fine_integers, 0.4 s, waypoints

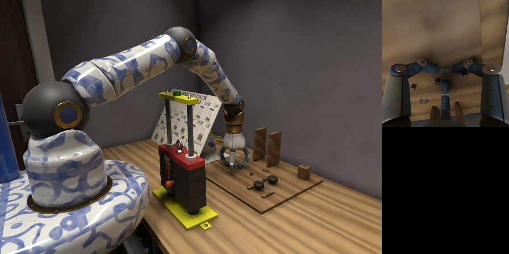R 623 128 9, 1 -1 -100, 74 67 0, 33, tips 0 -25 132, 21 12 132, -21 12 132. Base. Camera 31 -518 431, 51 81 -28, 84 -54 -3
62256,12777,871,12670,28638,-76,3294,0,-2481,13204,2128,1157,13167,-2114,1213,13206,0,0,0

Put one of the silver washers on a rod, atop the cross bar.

62196,12758,589,12596,28749,24,2467,0,-2061,13298,1701,987,13284,-1725,1028,13308,32,-5,0
